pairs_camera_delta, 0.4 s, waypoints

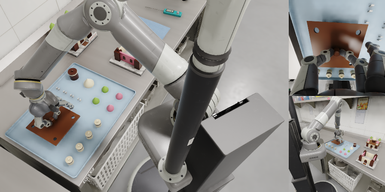R -407 102 1083, -1 56 83, 49 -72 49, 13, tips 0 -20 175, 30 95 176, 0 17 177, -30 95 176. Base. Camera 1031, 1 -56 -83

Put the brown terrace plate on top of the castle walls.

position x=+89 y=-115 z=+27 rotation rx=-0.1 ry=+0.2 rz=-0.1 grip=-13 thumb thumb_x=+0 thumb_y=+17 thumb_z=-7 index index_x=+0 index_y=+0 index_z=+0 middle middle_x=+0 middle_y=-28 middle_z=-13 ring ring_x=+0 ring_y=+0 ring_z=+0 | base forward=+0 left=+0 turn_left=+0.0
